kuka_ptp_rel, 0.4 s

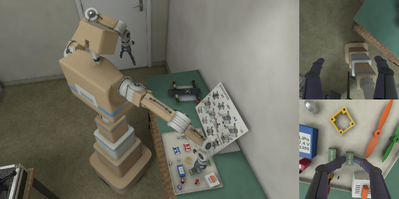R joints 70 93 -135 59 -29 29 101, 68 -740 22, 0 0 -100, 88 -48 0, 15, tips 0 -15 145, 0 17 146. L joints 125 12 -117 100 -65 30 -94, 383 143 280, 0 0 -100, 0 -100 0, 126, tips 0 75 146, 0 -74 147. Torso joints 615. Base. Camera -511 -836 1293, 50 43 -75, 63 -77 -1

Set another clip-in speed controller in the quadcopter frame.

R: PTP_REL {A1 2.76, A2 6.26, A3 12.81, A4 7.99, A5 -15.02, A6 -9.00, A7 -7.31}
R: GRIP(0.4)
R: SET_thumb({thumb_x 0.0, thumb_y 1.1, thumb_z 0.1})
R: SET_index({index_x 0.0, index_y -1.3, index_z -0.4})
L: PTP_REL {A1 0.00, A2 0.05, A3 -0.01, A4 0.03, A5 0.01, A6 -0.02, A7 -0.02}
